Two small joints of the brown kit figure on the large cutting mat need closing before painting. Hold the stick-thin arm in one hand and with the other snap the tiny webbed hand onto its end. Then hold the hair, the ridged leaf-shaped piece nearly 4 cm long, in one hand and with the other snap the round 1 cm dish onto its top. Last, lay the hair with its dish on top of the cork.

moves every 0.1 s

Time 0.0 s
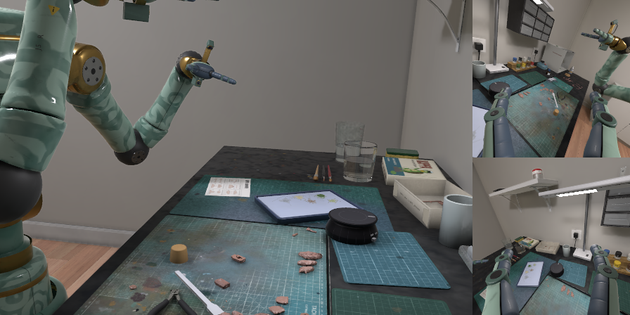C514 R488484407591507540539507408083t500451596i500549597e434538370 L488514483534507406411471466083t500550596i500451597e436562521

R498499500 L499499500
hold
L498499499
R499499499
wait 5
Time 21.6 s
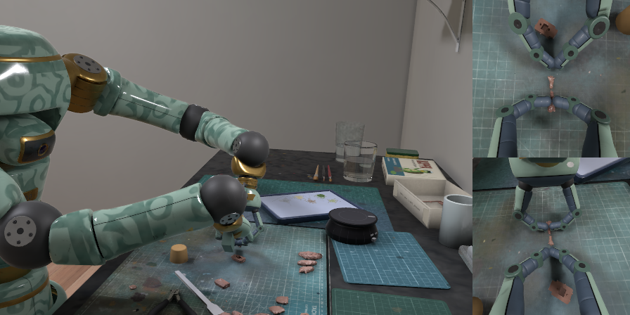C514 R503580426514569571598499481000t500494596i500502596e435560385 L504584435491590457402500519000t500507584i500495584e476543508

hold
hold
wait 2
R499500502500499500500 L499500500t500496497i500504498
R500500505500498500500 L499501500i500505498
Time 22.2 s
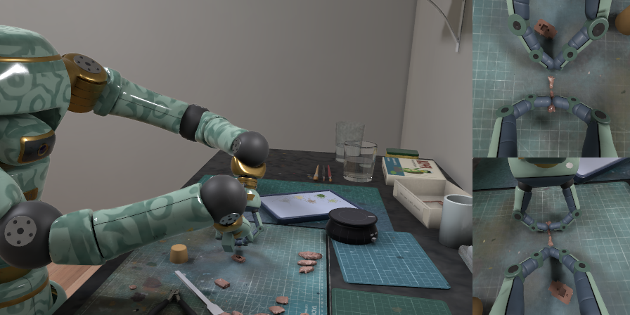C514 R503580426514569571598499481000t500494596i500502596e435560385 L504584435491590457402500519000t500506584i500495584e476543508

R500500506500498500500
R500501504500498500500 L499501499i500506497
R499501502 Lt500495497i500507496
R499501501 Lt500494496i500508495
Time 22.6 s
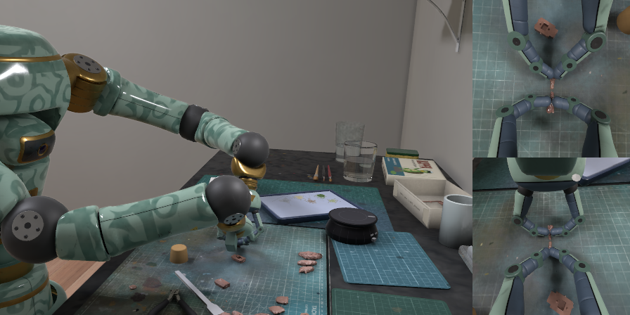C514 R503581429512569571599500484000t500494596i500502596e436559387 L504585435491590457402500519000t500506584i500495584e476543508

R499501501 Lt500493496i500510494
R499501501 Lt500493495i500511493
Lt500492494i500512492
R498501500i500496498 Lt500491494
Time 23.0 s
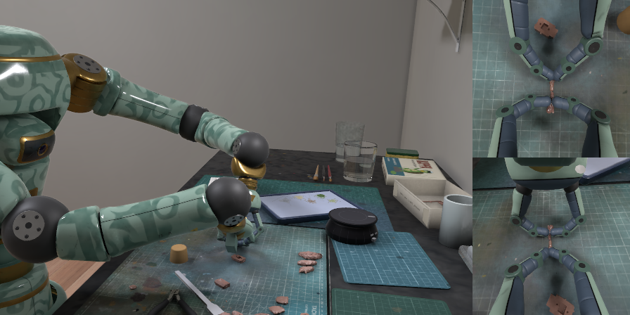C514 R503582429512569571599500484000t500494596i500501596e436559387 L504585435491590457402500519000t500506584i500495584e476543508

R499501501
Ri500494498
Rt500503498
R498500502
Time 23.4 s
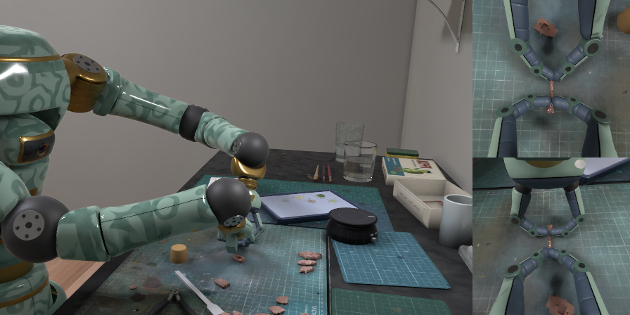C514 R503582429512569571599500484000t500493596i500501596e436559387 L504585435491590457402500519000t500506584i500495584e476543508

Rt500503498
Ri500495498
R499500502
hold
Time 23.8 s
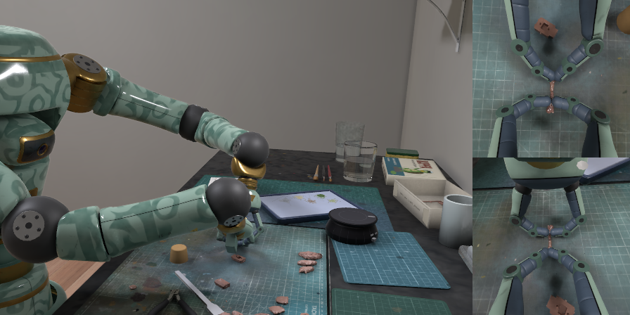C514 R503582429512569571599500484000t500493595i500500595e436559387 L504585435491590457402500519000t500506584i500495584e476543508

Rt500503499
Ri500496499
hold
hold
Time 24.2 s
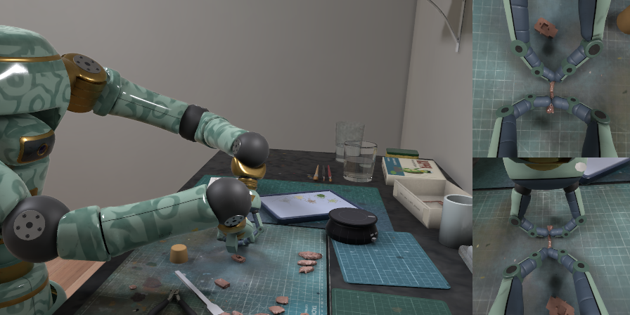C514 R503582429512569571599500484000t500492596i500500595e436559387 L504585435491590457402500519000t500506584i500495584e476543508

hold
R495489490 Lt500493496i500510494
R493478479t500503498 Lt500495496i500509495
R492473471i500498498 Lt500495497i500507496
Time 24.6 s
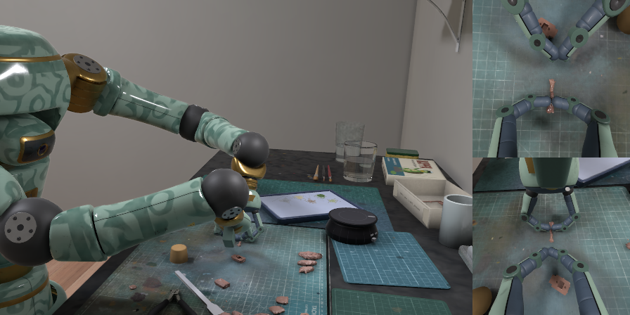C514 R502578425512569571599500484000t500493595i500501596e435558384 L504585435491590457402500519000t500506584i500495584e476543508

R492475472 Lt500496498i500506497
R495483482 L498498500
L499496500t500497498i500505498
L501495500t500498498i500504498
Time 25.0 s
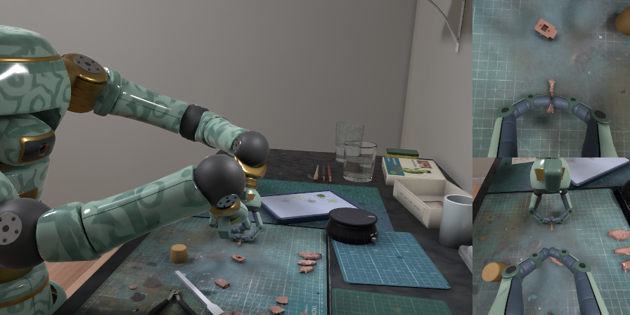C514 R501571418512569571599500484000t500493595i500501596e435557379 L504584435491590457402500519000t500506584i500495585e476543508

Rt500498501i500504501 L502495501t500498499i500503499
L501496501i500503498
Ri500503501
Rt500500501i500501501 Li500504498
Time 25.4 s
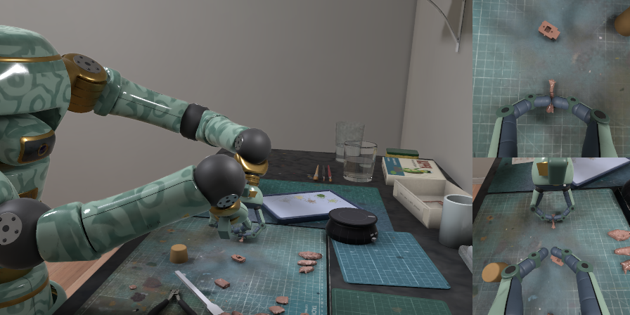C514 R501571418512569571599500484002t500491596i500505597e435557379 L505583436491590457402500519000t500506584i500495585e476543508

Ri500499501
Rt500498500i500501500
Rt500503498i500493496
Rt500505498i500492496 L500499500500499500500
L502498501500495500500e502496500
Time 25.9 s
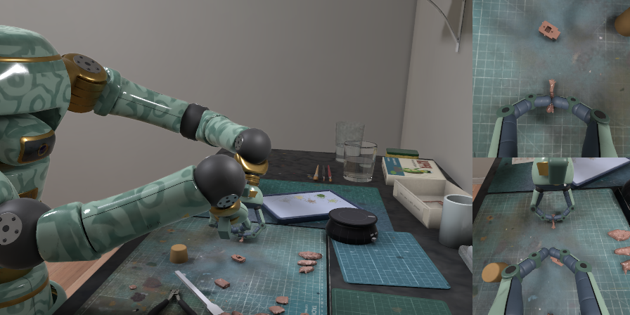C514 R501571418512569571599500484000t500493595i500501595e435557379 L505583436491590457402500519000t500506584i500495585e476543508

Rt500503499 L506496503500489500500
Rt500502500i500497499 L515496507500481500500
Rt500502499 L523496510500476500500
L529497512500474500500
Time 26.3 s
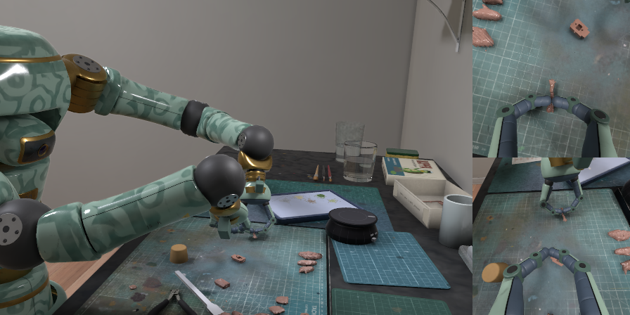C514 R501571418512569571599500484000t500493596i500501596e435557379 L510582438500590456400499499000t500506584i500495585e476541510

Rt500502499i500496498 L533498514500473499500
L535499515501473499500
L535499514501474500500
Rt500503499 L532500513500476500500
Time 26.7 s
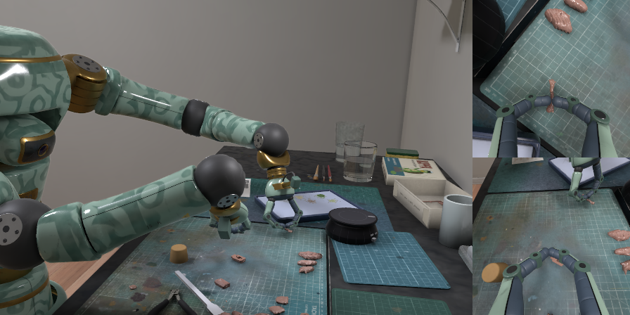C514 R501571418512569571599500484000t500493595i500501596e435557379 L525582444517590460408500460000t500506584i500495585e477540509

Rt500503501i500500501 L526502511500479499500
L516504507500485499500
Rt500504501 L507506503500491500500
Rt500502499i500497499 L502505501
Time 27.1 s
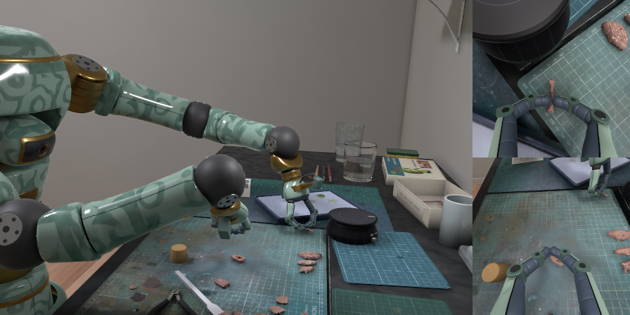C514 R501571418512569571599500484000t500494597i500503597e435557379 L536583448528590466423500436000t500506584i500495585e478541507

Rt500506497i500490496 L500503500i500503498
Rt500505497i500491496 L499501500t500499500i500501500
L498500500t500501500i500499500
Lt500504500i500497500
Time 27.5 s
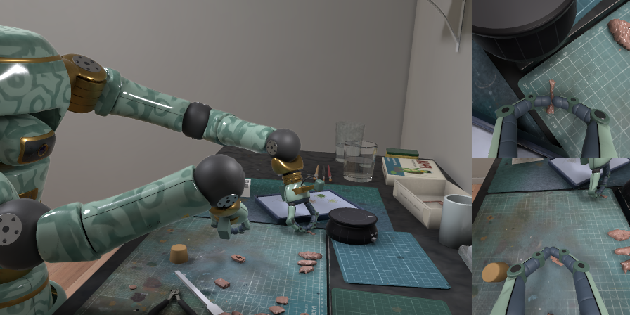C514 R501571418512569571599500484000t500495596i500502597e435557379 L536584448528590466423500436000t500506584i500495585e478541506

Lt500506500i500494500
hold
Rt500504498i500493497
Lt500502501i500497501
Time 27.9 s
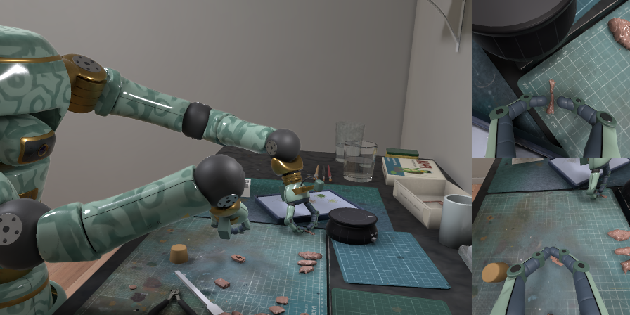C514 R501571418512569571599500484000t500495596i500502597e435557379 L536585449528590466423500436011t500511584i500490584e478542507

Lt500502501i500497501
hold
Lt500502501
Rt500504498 Li500498501
Ri500494497
R498499499
R498499495500504500500t500498499i500501498 L499495500
R499498490500510500500t500489500i500513500 L499490499t500496501i500503501
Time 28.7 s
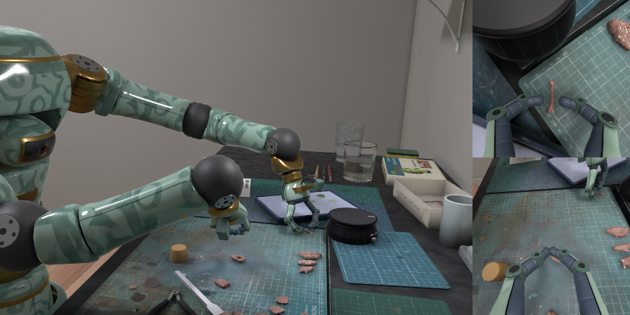C514 R501571416514569571598500480000t500493596i500503596e434557378 L536583449528590466423500436014t500513585i500488585e478541507

R500497480500516500500t500483500i500521500 L498482495499503499500t500497499i500504498
R501496471500520500500t500485500 L497476490499506499500t500494497i500509495
R501496468500522500500t500491500 L497478476499509499500t500499499i500502499
R501496468499522500500 L496484463498511498500t500497498i500505498
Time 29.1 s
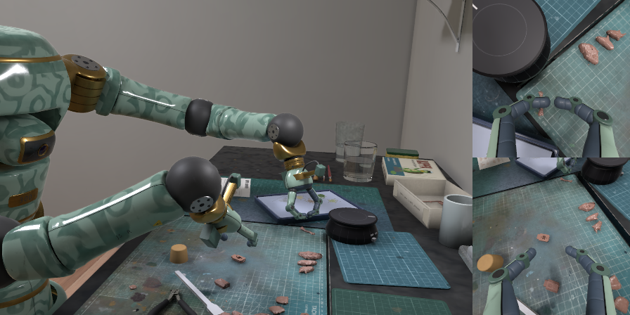C514 R502570404534570563588500452033t500477596i500522597e428560373 L535575441525589462417500444004t500508583i500494583e479539504

R501496467499522500500 L495491455498512498500t500501501i500500502e511499469
R502496468500522500500t500501500i500500499 L495497456498512499500t500498499i500505498
R502496468500522500500t500501500i500499500 L495507463498511499500t500500501i500500501
R502496468500523500500 L496515473498510499500t500500501i500498501
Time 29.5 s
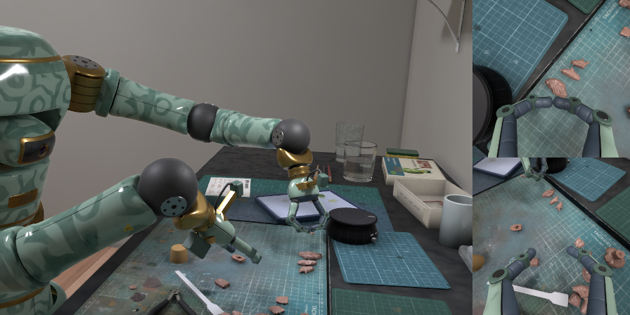C514 R504568390552570548568500426034t500477596i500522596e423562368 L534576424520587455409500459000t500507583i500496583e483540492

R501496469500523500500 L497516485498507499500i500496502
R502496470500522500500 L498512495499504499500t500500501
R502496472499520500500 L498506499
R501497476499517500500
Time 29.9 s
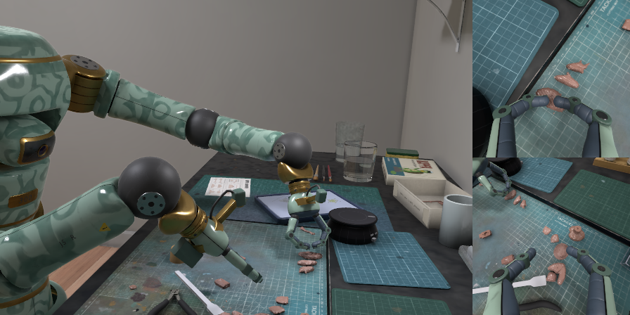C514 R505567377565570529542500409033t500478596i500522597e420563365 L533581421518587453407500464004t500508584i500493584e483543488

R501498483500512500500 L499499501
R500499490500507500500
R500499495500503500500
R499499498500501500500
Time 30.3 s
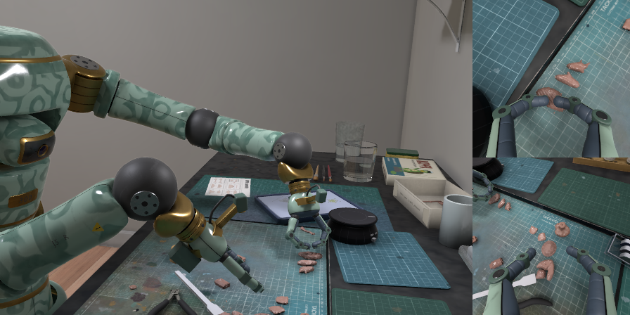C514 R506567373567570523533500406033t500478596i500522597e419563364 L534581422518587453407500464004t500508584i500493584e483543489

hold
hold
L498502500500501500500
L498504500
L499504500500501500500
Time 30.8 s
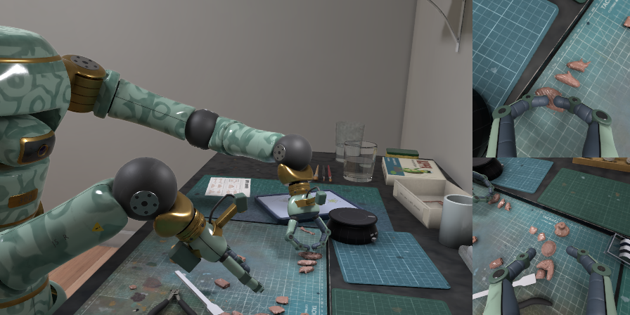C514 R506567373567570523533500406033t500478596i500522597e419563364 L533582422518587453406500465004t500508584i500493584e483543488

L499503500500501500500
L498502500
hold
L497501500i500500501
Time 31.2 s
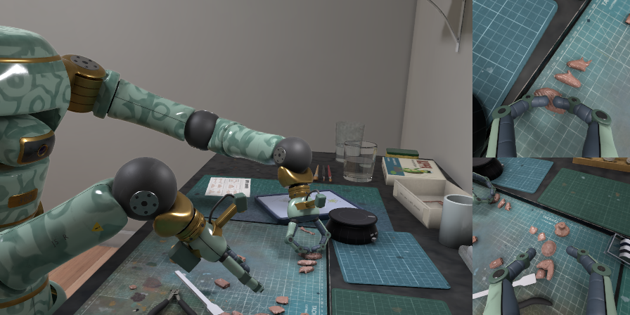C514 R506567373567570523533500406033t500478596i500522597e419563364 L533583421517587453406500465003t500507584i500493584e483544488

L495501499t500501501
L493501498
L491501498
L489501500t500502502i500499502
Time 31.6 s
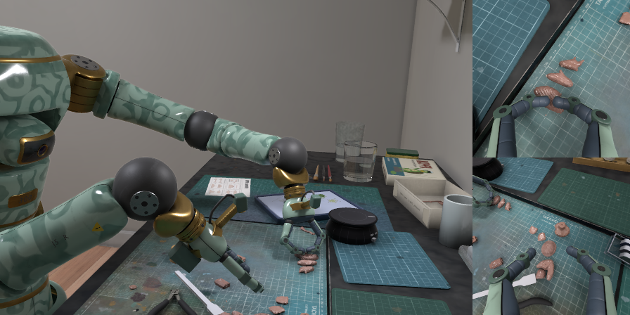C514 R506567373567570523533500406033t500478596i500522597e419563364 L531583421517587453406500465002t500507583i500494584e482544489

L488501501
L487501501
L487501502t500502502
L487501502
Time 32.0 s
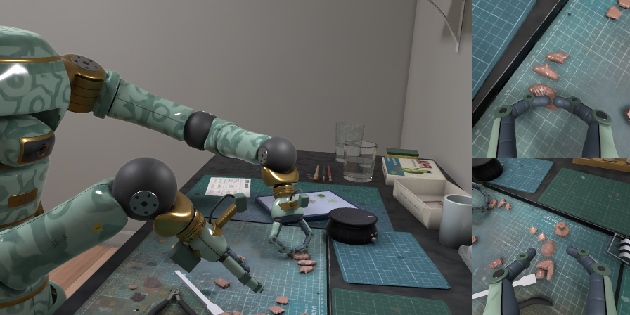C514 R506567373567570523533500406033t500478596i500522597e419563364 L526583421517587453406500465004t500508585i500493584e481545492

L488501502i500498502
L489501502t500499500
L491501502t500499499
L494501501
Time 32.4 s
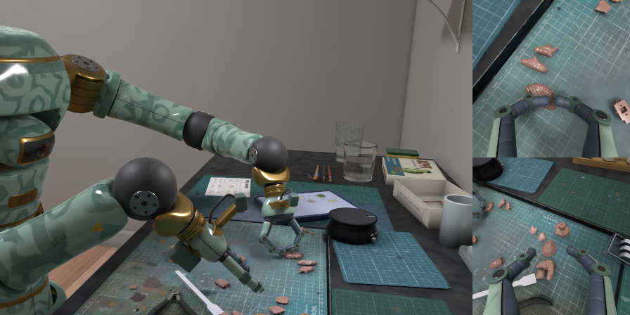C514 R506567373567570523533500406033t500478596i500522597e419563364 L522583422517587453406500466004t500508585i500493584e481545495

L497501501
L498499501
L499497501i500497502
L499496500
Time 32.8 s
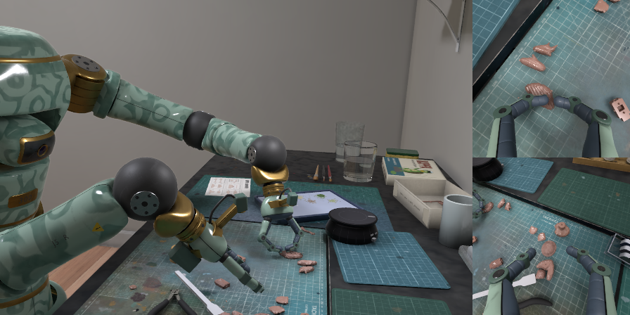C514 R506567373567570523533500406033t500478596i500522597e419563364 L522582422517587453406500465005t500508585i500492586e480545495

L499495500t500506500i500493501
L499494500t500507500i500494499
L499494500
hold
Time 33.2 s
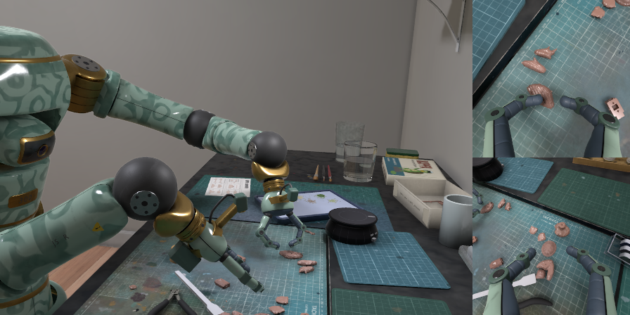C514 R506567373567570523533500406033t500478596i500522597e419563364 L522580422517587453406500465017t500514585i500486585e481544495

hold
hold
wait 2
L493495498
L484492494
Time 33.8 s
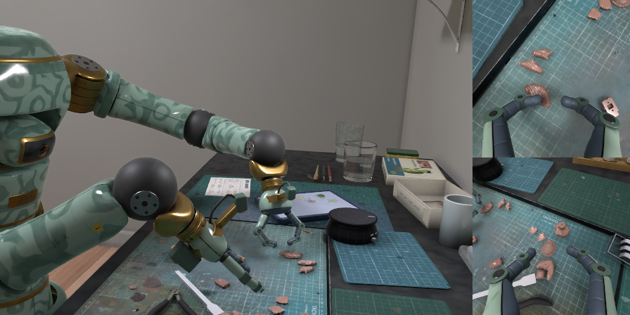C514 R506567373567570523533500406033t500478596i500522597e419563364 L521579421517587453406500465019t500515585i500485585e481544495

L469493486499501500500e500499499
L455496479e500502496
L449497476499500500500
L447499475499500500500
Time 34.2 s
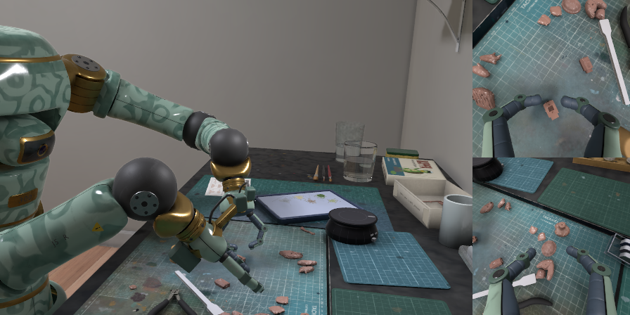C514 R506567373567570523533500406033t500478596i500522597e419562364 L502578412517586452406500466019t500515585i500485585e481545495

L447499475
L448500475499501499500
L448501476
L449502477499500500500
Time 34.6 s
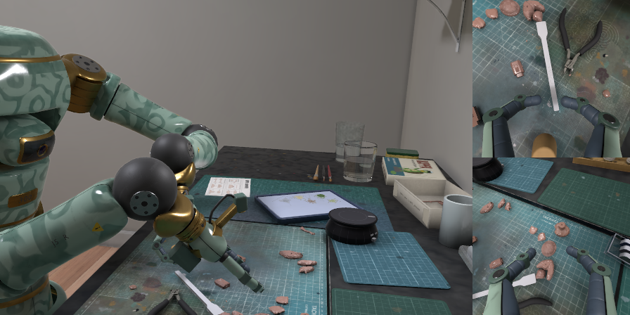C514 R506567373567570523533500406033t500478596i500522597e419562364 L480578401517585451406500467019t500515585i500485585e480551486

L453503479499500500500e495512471
L460505482e494510473
R499499501 L473506488
L485507494
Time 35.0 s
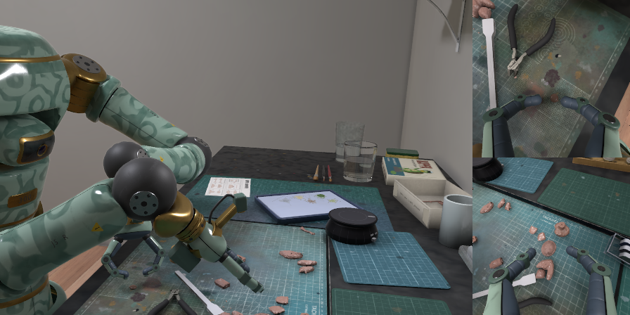C514 R506567373567570523533500406033t500478596i500522597e419562364 L466581394517585450406500467019t500515585i500485585e477556475

L494505498
hold
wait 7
L500500501
hold
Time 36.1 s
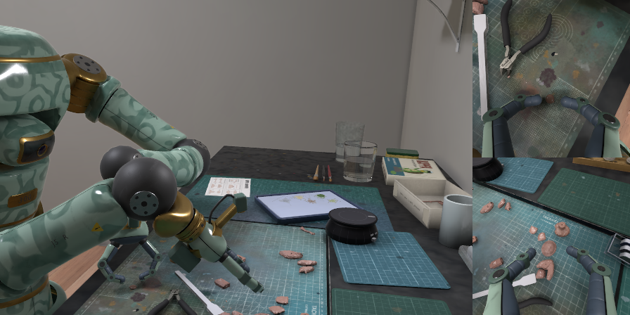C514 R506567373567570523533500406033t500478596i500522597e419562364 L466582394517585450406500467019t500515585i500485585e476557474

hold
hold
L500500501508500503500
L501502501517500506500
L501502501520500507500
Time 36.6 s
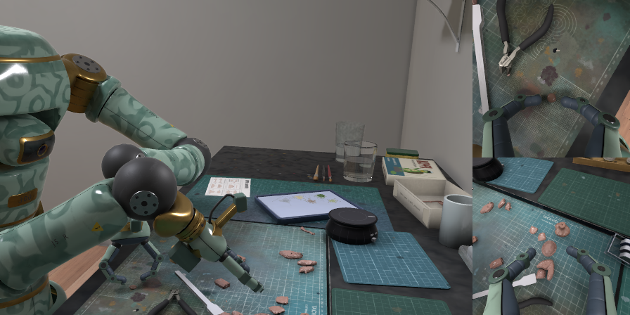C514 R506567373567570523533500406033t500478596i500522597e419562364 L466583394513591461406499467019t500515585i500485585e477555470

L500502501520500506500
L500502501519500506500
L500502501516500505500
L499501501511500504500
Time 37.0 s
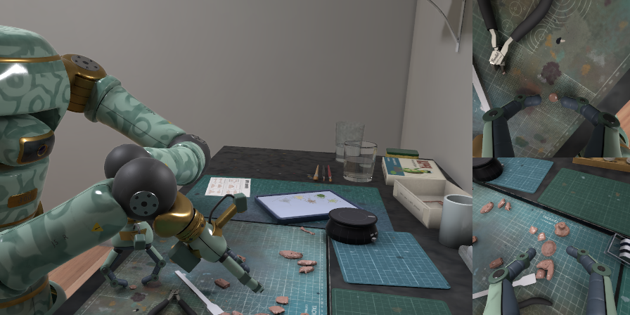C514 R506567373567570523533500406033t500478596i500522597e419562364 L466584395504599487406500467019t500515585i500485585e477551461

L499500501507500502500
L500500501503500501500
L500500501
L499500501500500500500
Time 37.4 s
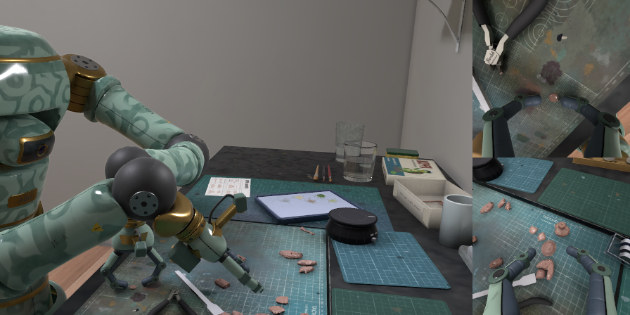C514 R506567373567570523533500406033t500478596i500522597e419562364 L466585395502600493406500467019t500515585i500485585e477551459

L499500501
L499501501
L500501501t500494500i500505500
L500501501
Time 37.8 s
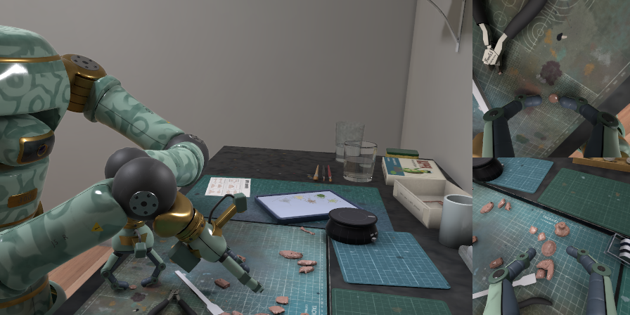C514 R506567373567570523533500406033t500478596i500522597e419562364 L466585395502600493406500467014t500512584i500487585e477551459

Li500505500
Lt500499500
Lt500500499i500503498
Li500503498
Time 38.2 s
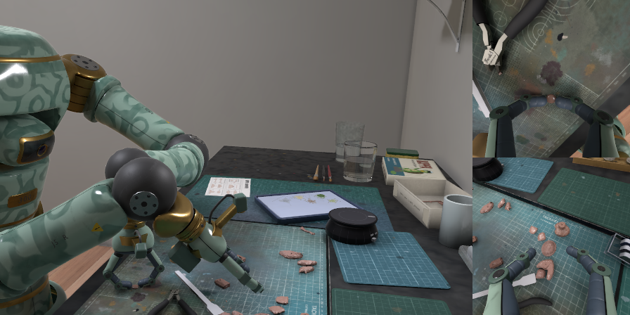C514 R506567373567570523533500406033t500478596i500522597e419562364 L466585395502600493406500467007t500509583i500491584e477551459

Lt500499499i500503499
hold
hold
L499498500
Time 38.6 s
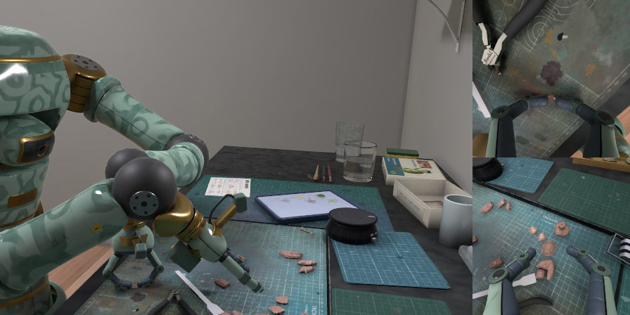C514 R506567373567570523533500406033t500478596i500522597e419562364 L466585395502600493406500467006t500509583i500492584e477551459

L500496501i500503499
L503495502
L505496504t500498500
L504498503
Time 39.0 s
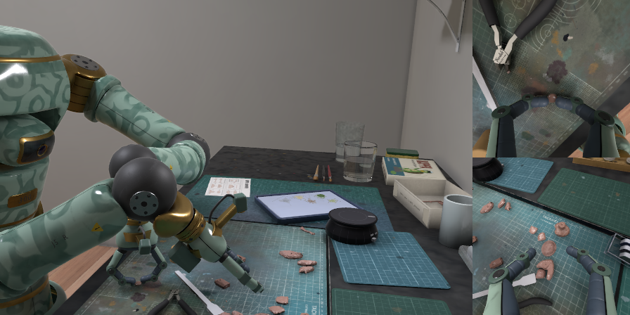C514 R506567373567570523533500406033t500478596i500522597e419562364 L467584395502600493406500467006t500509584i500493584e477551460

hold
Lt500498499
hold
hold
L502496502500502500500
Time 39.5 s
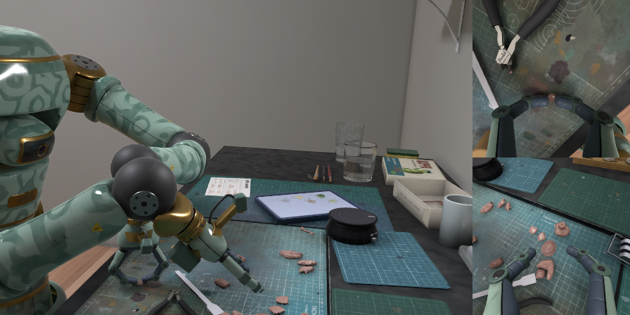C514 R506567373567570523533500406033t500478596i500522597e419562364 L468584396502600493406500467006t500509584i500492584e477550460

L506493504500503500500
L515493507500505500500
L523494511500506500500e509489513
L531495514500507500500
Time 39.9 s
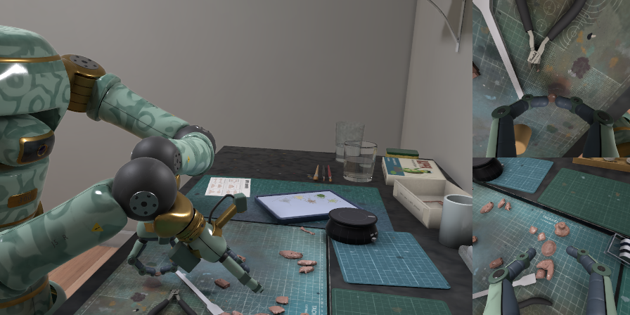C514 R506567373567570523533500406033t500478596i500522597e419562364 L476581399501600493403500475006t500509584i500492584e480548463

L536495517500507500500
L537496517500507500500
L537497517500506500500
L537497517500506500500
